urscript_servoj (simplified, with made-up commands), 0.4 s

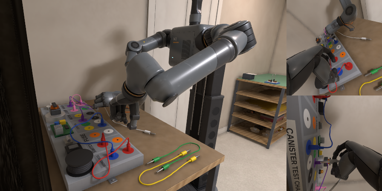R joints 79 7 -119 71 7 -87 81, 639 60 116, 66 -61 -43, 75 54 39, 0, tips 15 34 108, 25 56 109, 6 45 63, -14 43 56. L joints 62 73 -85 56 -34 68 80, 595 381 154, 0 0 -100, -24 97 0, 9, tips 17 -28 107, 26 -64 109, 6 -44 75, -13 -40 67. Torso joints 751. Base. Camera 762 864 408, -40 -87 -28, -91 41 4
right: servoj([1.3875, 0.1192, -2.0747, 1.2420, 0.1227, -1.5266, 1.4064])
right: rq_move(255)
right: set_thumb([0.015, 0.034, 0.108])
right: set_index([0.025, 0.056, 0.109])
right: set_middle([0.006, 0.045, 0.063])
right: set_ring([-0.014, 0.043, 0.056])
left: servoj([1.0794, 1.2759, -1.4902, 0.9718, -0.5889, 1.1880, 1.4018])
left: rq_move(230)
left: set_thumb([0.017, -0.028, 0.107])
left: set_index([0.026, -0.064, 0.109])
left: set_middle([0.006, -0.044, 0.075])
left: set_ring([-0.013, -0.040, 0.067])
set_torso([0.751])
set_base([0.000, 0.000, 0.0000])

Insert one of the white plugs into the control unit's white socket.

right: servoj([1.3429, 0.0816, -2.0964, 1.1701, 0.1040, -1.5115, 1.4346])
right: set_thumb([0.018, 0.043, 0.104])
right: set_index([0.024, 0.048, 0.104])
left: servoj([1.0796, 1.2755, -1.4904, 0.9709, -0.5888, 1.1889, 1.4021])
left: rq_move(229)
left: set_index([0.026, -0.065, 0.109])
set_base([0.000, 0.000, -0.0003])
